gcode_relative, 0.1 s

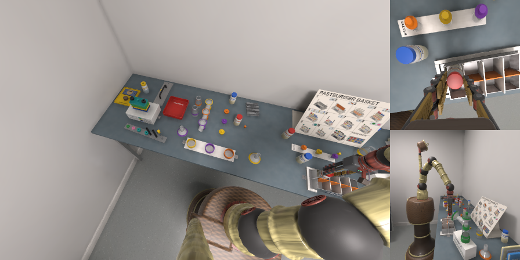R 413 -438 108, -1 0 -100, -12 -99 0, 35. Base. Camera 38 205 896, 45 15 -88, 30 -95 0

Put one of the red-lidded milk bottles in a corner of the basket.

G91 G1 X-0.4 Y0.1 Z-0.2 A0.0 B0.0 C0.0 S31.0
